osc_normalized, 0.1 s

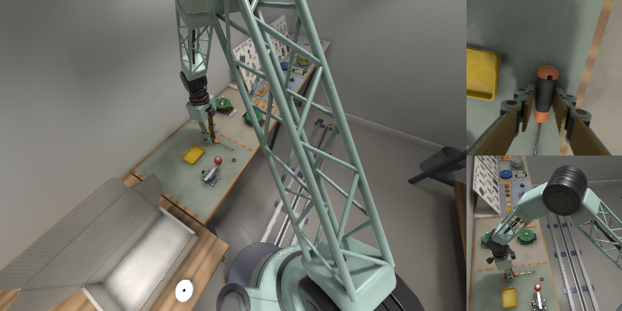R 653 419 28, -5 -11 -99, 92 -38 0, 32. Base. Camera 52 219 725, 57 7 -82, 12 -99 0

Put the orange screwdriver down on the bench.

[0.000, -0.001, -0.002, 0.000, 0.000, 0.000, 0.47, 0.000, 0.000, 0.000]
